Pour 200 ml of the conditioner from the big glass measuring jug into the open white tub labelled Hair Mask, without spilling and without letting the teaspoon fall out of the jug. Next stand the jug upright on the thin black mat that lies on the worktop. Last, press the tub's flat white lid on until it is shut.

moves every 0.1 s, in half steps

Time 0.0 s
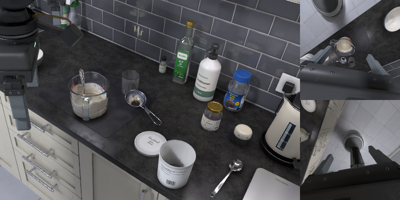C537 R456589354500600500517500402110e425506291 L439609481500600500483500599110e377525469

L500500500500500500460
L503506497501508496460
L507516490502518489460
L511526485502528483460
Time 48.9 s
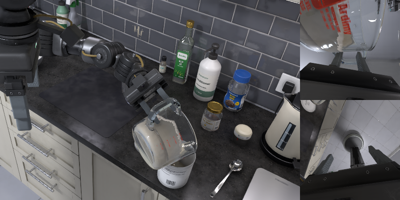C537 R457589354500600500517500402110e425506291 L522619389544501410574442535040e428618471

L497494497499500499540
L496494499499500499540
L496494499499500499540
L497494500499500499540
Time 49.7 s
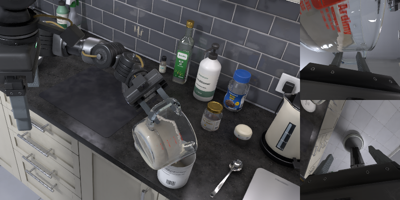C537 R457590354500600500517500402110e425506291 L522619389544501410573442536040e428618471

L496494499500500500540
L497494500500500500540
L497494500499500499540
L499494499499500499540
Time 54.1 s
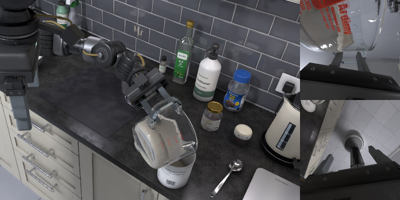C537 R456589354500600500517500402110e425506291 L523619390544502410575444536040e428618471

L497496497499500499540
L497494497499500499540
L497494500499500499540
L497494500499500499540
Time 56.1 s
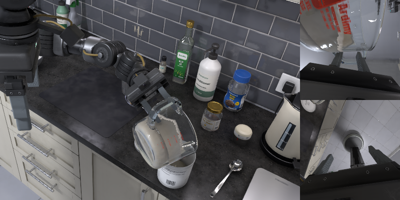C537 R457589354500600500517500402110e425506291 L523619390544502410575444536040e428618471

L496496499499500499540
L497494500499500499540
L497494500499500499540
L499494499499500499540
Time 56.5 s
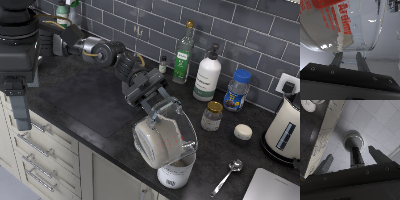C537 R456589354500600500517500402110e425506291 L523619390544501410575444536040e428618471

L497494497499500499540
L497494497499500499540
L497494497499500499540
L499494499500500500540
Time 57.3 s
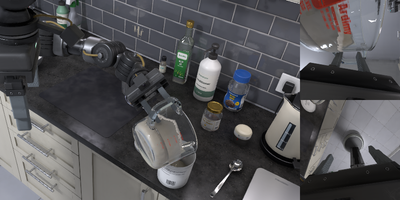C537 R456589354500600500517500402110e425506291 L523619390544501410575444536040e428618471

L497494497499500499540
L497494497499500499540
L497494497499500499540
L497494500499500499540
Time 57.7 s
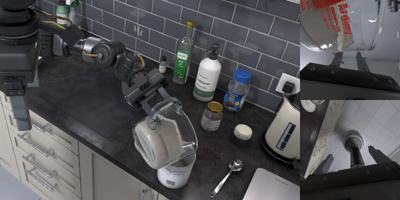C537 R457589354500600500517500402110e425506291 L523619390544501410574444536040e428618471

L497494500499500499540
L497496500500500500540
L499494499500500500540
L499494499499500499540
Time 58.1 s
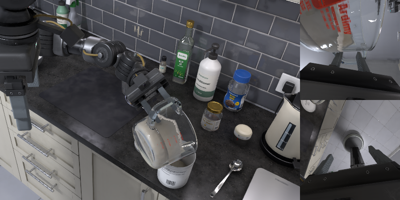C537 R457589354500600500517500402110e425506291 L523619390544502410575444536040e428618471

L497494497499500499540
L497496497499500499540
L496494499499500499540
L497494500499500499540
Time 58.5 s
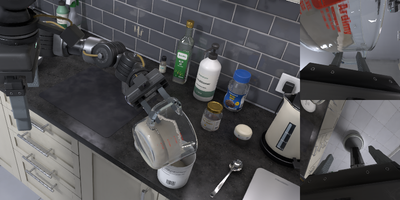C537 R457589354500600500517500402110e425506291 L523619390544501410575444536040e428618471

L497494500499500499540
L499494499499500499540
L497494497499500499540
L497494497499500499540
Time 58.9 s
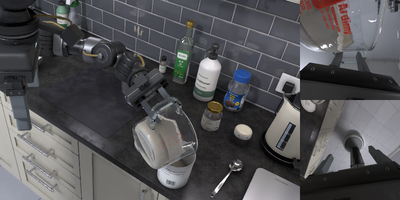C537 R457589354500600500517500402110e425506291 L523619390544501410574444536040e428618471

L499494499500500500540
L497494500500500500540
L497494500499500499540
L496496499499500499540
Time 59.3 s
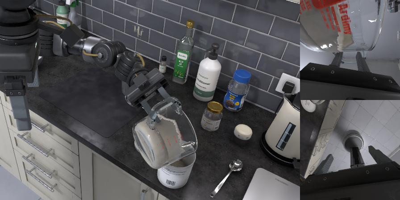C537 R456589354500600500517500402110e425506291 L523619390544501410575444536040e428618471

L499494499499500499540
L499494499499500499540
L499494499499500499540
L497494497499500499540
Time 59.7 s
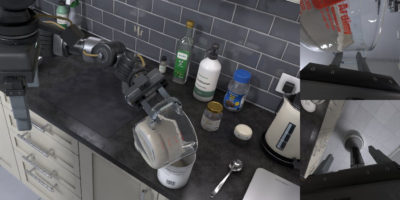C537 R457589354500600500517500402110e425506291 L523619390544501410574444536040e428618471

L497494497499500499540
L496494499499500499540
L497494500500500500540
L497494500500500500540
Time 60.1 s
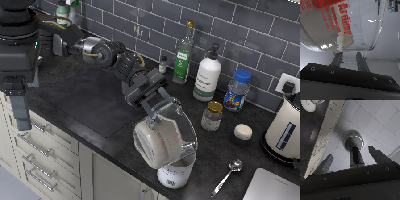C537 R457589354500600500517500402110e425506291 L523619390544502410575444536040e428618471

L499494499499500499540
L497496497499500499540
L497494497499500499540
L497494500499500499540
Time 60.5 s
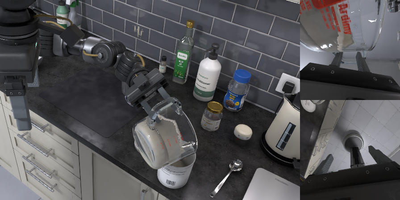C537 R457589354500600500517500402110e425506291 L523619390544501410575444536040e428618471

L497494500499500499540
L499496499499500499540
L497494497499500499540
L497494497500500500540
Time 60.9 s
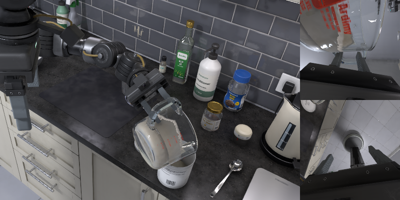C537 R457589354500600500517500402110e425506291 L523619390544501410574444536040e428618471

L497494500500500500540
L497494500499500499540
L499494499499500499540
L499494499499500499540
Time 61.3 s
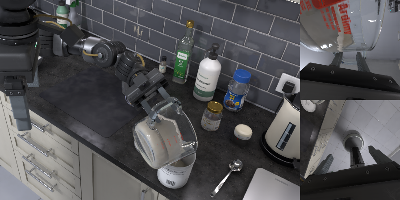C537 R456589354500600500517500402110e425506291 L523619390544501410575444536040e428618471

L499494499499500499540
L496496499499500499540
L496494499499500499540
L496494499499500499540
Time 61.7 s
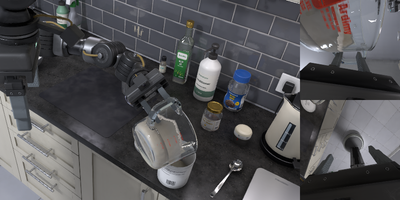C537 R457589354500600500517500402110e425506291 L523619390544501410574444536040e428618471

L499494499499500499540
L499494499500500500540
L499494499500500500540
L497494497499500499540
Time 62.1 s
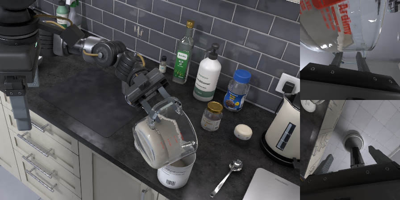C537 R457589354500600500517500402110e425506291 L523619390544502410575444536040e428618471

L497496497497500500540
L496494499499500499540
L497494500499500499540
L497494500499500499540
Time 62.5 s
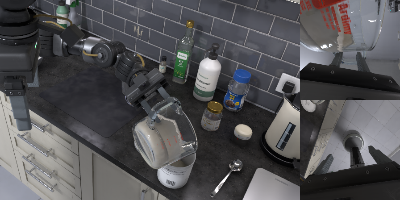C537 R456589354500600500517500402110e425506291 L523619390544501410575444536040e428618471

L499494499499500499540
L499494499499500499540
L499494499499500499540
L497494497500500500540
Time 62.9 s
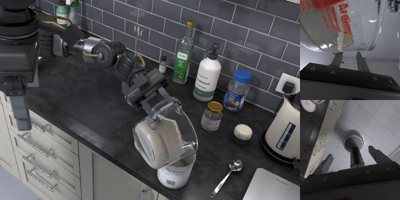C537 R457589354500600500517500402110e425506291 L523619390544501410575444536040e428618471

L496494499500500500540
L497494500499500499540
L497496500499500499540
L499494499499500499540
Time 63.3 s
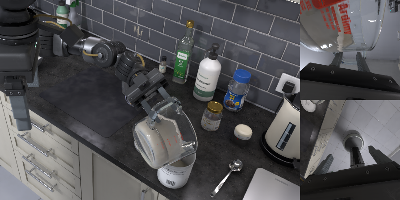C537 R456589354500600500517500402110e425506291 L523619390544501410575444536040e428618471

L496496496500500497540
L481504485506500487540
L463516475515500478540
L455522470518500471540
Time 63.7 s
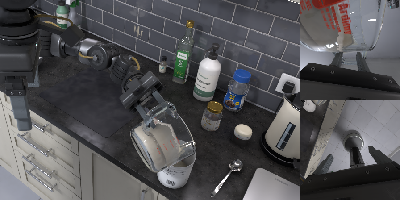C537 R457590354500600500517500402110e425506291 L519622387544503411568434531040e427619472

L455524472518500471540
L459530474518500471540
L463532475518502471540e485504511
L465530476520502469540e489500509
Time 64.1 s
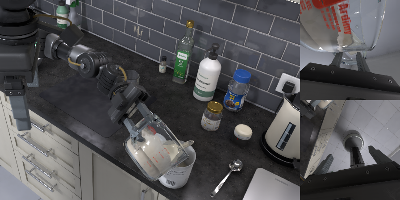C537 R456590354500600500517500402110e425506291 L511629381546507411552417521040e423621474

L466524477520502469540
L468520479520502469540
L469520480518502471540
L481508488512500481540
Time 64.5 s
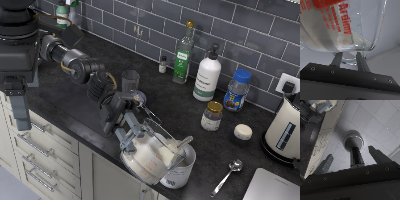C537 R456589354500600500517500402110e425506291 L505634377547510412535407508040e421622476

L491500495504500493540
L497494500500500497540
L499494501500500497540
L497496500500500497540
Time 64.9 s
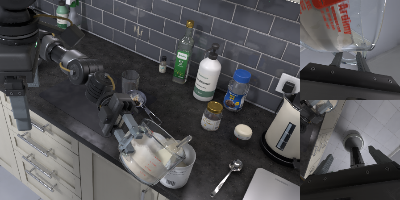C537 R457590354500600500517500402110e425506291 L505634377547510412534406508040e420622476

L499494499500500497540
L499494499500500497540
L499494499501500496540
L497496500501500496540
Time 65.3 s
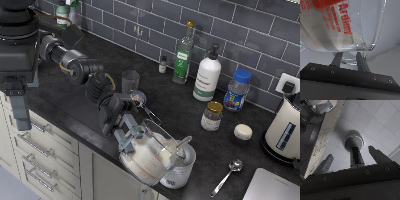C537 R456589354500600500517500402110e425506291 L505634377547510412535407508040e420622476

L497496500501500496540
L497494500500500497540
L497494497500500497540
L499494499501500496540
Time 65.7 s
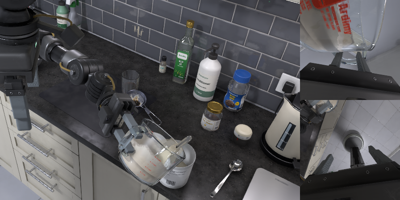C537 R456589354500600500517500402110e425506291 L505634377547510412535407508040e420622476

L499496499501500496540
L499494499501500496540
L497494500500500497540
L497494500500500497540
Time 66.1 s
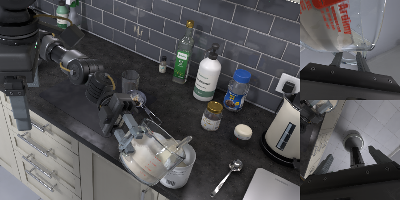C537 R457589354500600500517500402110e425506291 L505634377547510412535407508040e420622476

L497496500501500496540
L497496497501500496540
L499494499501500496540
L499494499500500497540
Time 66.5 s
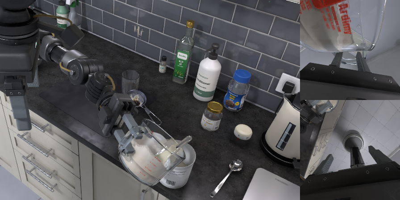C537 R456589354500600500517500402110e425506291 L505634377547510412535407508040e420622476

L499494499500500497540
L496496499501500496540
L497494500501500496540
L497494500501500496540
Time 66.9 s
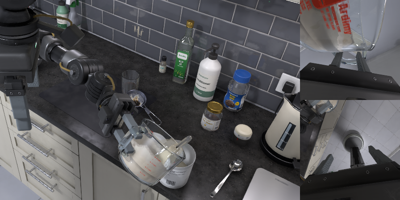C537 R456589354500600500517500402110e425506291 L505634377547510412535407508040e420622476

L499494499500500497540
L499494499500500497540
L499496499501500496540
L497494500501500496540
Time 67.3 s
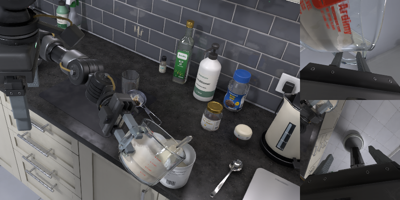C537 R457589354500600500517500402110e425506291 L505634377547510412535407508040e420622476

L497494500501500496540
L497494500500500497540
L499496499500500497540
L499496499501500496540
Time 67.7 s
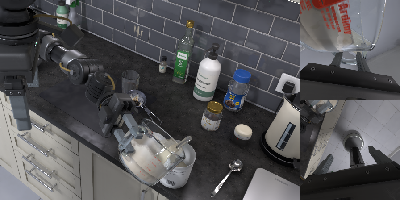C537 R456589354500600500517500402110e425506291 L505634377547510412535407508040e420622476

L499494499501500496540
L497494497501500496540
L496494499500500497540
L497494500500500497540
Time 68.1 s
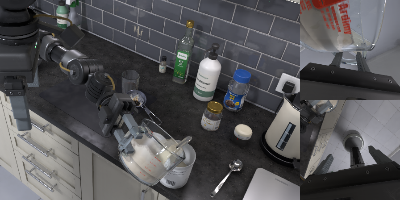C537 R456589354500600500517500402110e425506291 L505634377547510412535407508040e420622476

L497496500501500496540
L499496499501500496540
L499494499501500496540
L499494499500500497540
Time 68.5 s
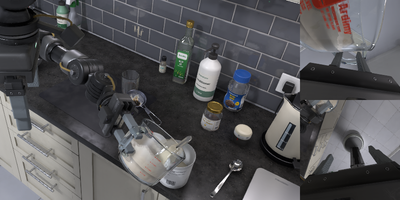C537 R457589354500600500517500402110e425506291 L505634377547510412535407508040e420622476

L497494500501500496540
L497496500501500496540
L497494500501500496540
L499494499500500497540
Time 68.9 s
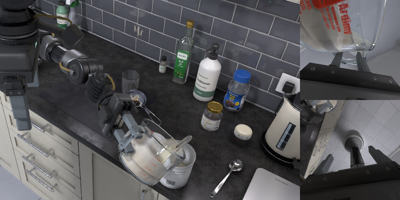C537 R456589354500600500517500402110e425506291 L505634377547510412535407508040e420622476

L499494499500500497540
L499494499501500496540
L499496499501500496540
L497494500501500496540
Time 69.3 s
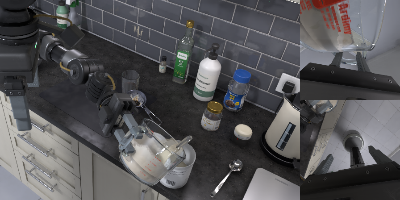C537 R456589354500600500517500402110e425506291 L505634377547510412535407508040e420622476

L497494500500500497540
L497494500500500497540
L497496497501500496540
L497496497501500496540
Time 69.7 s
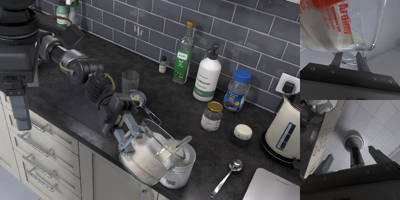C537 R456589354500600500517500402110e425506291 L505634377547510412535407508040e420622476

L499494499501500496540
L499494499500500497540
L497494500500500497540
L497496500501500496540
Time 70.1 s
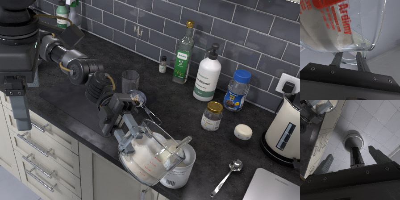C537 R456589354500600500517500402110e425506291 L505634377547510412535407508040e420622476

L497494500501500496540
L499494499501500496540
L499494499500500497540
L499494499500500497540
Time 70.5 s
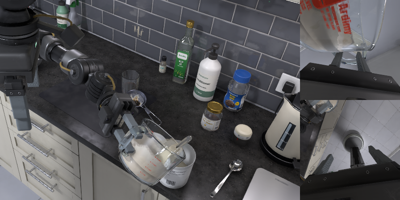C537 R456589354500600500517500402110e425506291 L505634377547510412535407508040e420622476

L497496500501500496540
L497494500500500494540
L497494500501500496540
L497494497500500497540
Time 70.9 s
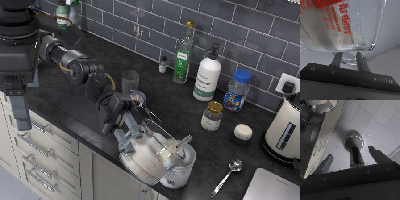C537 R456589354500600500517500402110e425506291 L505634377547510412535407508040e420622476

L497496497500500497540
L499496499501500496540
L500494500501500496540
L497494500501500496540
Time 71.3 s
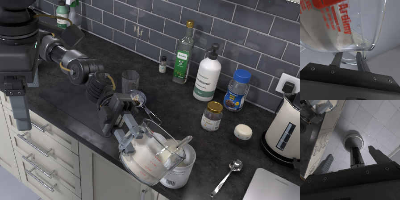C537 R456589354500600500517500402110e425506291 L505634377547510412535407508040e420622476

L496494499500500497540
L497494500500500497540
L499496499501500496540
L499496499501500496540
